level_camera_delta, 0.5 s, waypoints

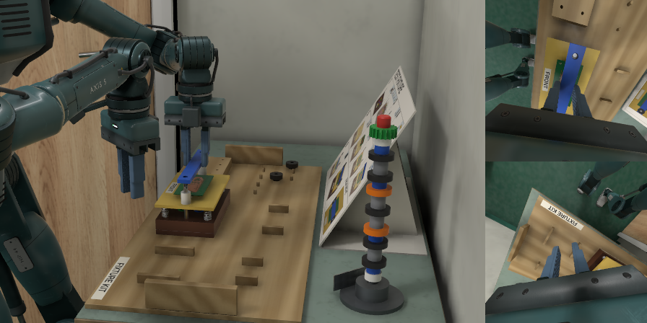R -175 400 1082, 0 100 1, -59 -1 80, 23. L -88 433 1329, 0 100 0, 99 0 -14, 23. Base. Camera 557, 0 31 95, 100 -1 0

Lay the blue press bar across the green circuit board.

R501501500500500499500 L500510500500501499490 B500500500
